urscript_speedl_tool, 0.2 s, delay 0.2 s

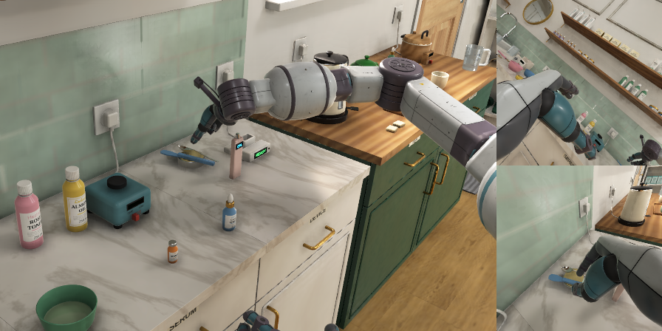R -89 691 1441, -54 83 17, 33 3 94, 8, tips 21 38 153, 23 79 155, 9 55 90. L 107 598 616, -32 4 95, 90 33 29, 119, tips 21 13 152, 30 -130 154, 6 -130 154. Camera 816, 3 47 88, 100 -7 0

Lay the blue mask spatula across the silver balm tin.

speedl(in_tool([-0.063, -0.151, -0.146, 0.07, 0.10, -0.17]), a=5) # right
rq_move(237) # right
set_thumb([0.000, 0.000, 0.000]) # right
set_index([0.000, 0.000, 0.000]) # right
set_middle([0.000, -0.006, 0.005]) # right
speedl(in_tool([0.000, 0.000, 0.000, 0.00, 0.00, 0.00]), a=5) # left
rq_move(0) # left
set_thumb([0.000, 0.000, 0.000]) # left
set_index([0.000, 0.000, 0.000]) # left
set_middle([0.000, 0.000, 0.000]) # left
